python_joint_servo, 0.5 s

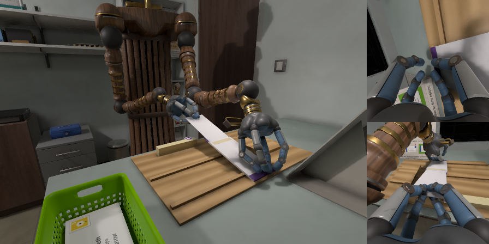R joints -3 -19 -30 127 -15 -40 146, 566 79 126, 86 39 -34, 3 -69 -72, 2, tips 0 -11 178, 10 0 179, 0 11 178, -11 1 179. L joints -17 35 23 71 2 -67 29, 944 146 45, 61 -19 -77, -68 -63 -38, 32, tips 0 26 179, 26 0 179, 0 -26 179, -25 0 178. Torso joints 392. Base. Camera 1309 -275 330, -90 35 -26, 37 93 -2
right.servo_j([-0.052, -0.323, -0.523, 2.220, -0.268, -0.706, 2.542])
right.gripper.move(0.002)
right.move_thumb(0.000, -0.011, 0.178)
right.move_index(0.010, 0.000, 0.179)
right.move_middle(0.000, 0.011, 0.178)
right.move_ring(-0.011, 0.001, 0.179)
left.servo_j([-0.303, 0.613, 0.407, 1.244, 0.036, -1.172, 0.509])
left.gripper.move(0.032)
left.move_thumb(0.000, 0.026, 0.179)
left.move_index(0.026, 0.000, 0.179)
left.move_middle(0.000, -0.026, 0.179)
left.move_ring(-0.025, 0.000, 0.178)
torso.move(0.392)
base.move(0.000, 0.000, 0.000)

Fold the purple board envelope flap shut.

right.servo_j([-0.021, -0.254, -0.523, 2.067, -0.275, -0.549, 2.568])
right.gripper.move(0.000)
right.move_thumb(0.000, 0.008, 0.166)
right.move_index(-0.017, 0.001, 0.160)
right.move_middle(-0.001, -0.016, 0.159)
right.move_ring(0.019, -0.002, 0.158)
left.servo_j([-0.304, 0.611, 0.409, 1.239, 0.038, -1.167, 0.510])
left.gripper.move(0.036)
left.move_thumb(0.000, 0.029, 0.180)
left.move_ring(-0.032, 0.004, 0.181)
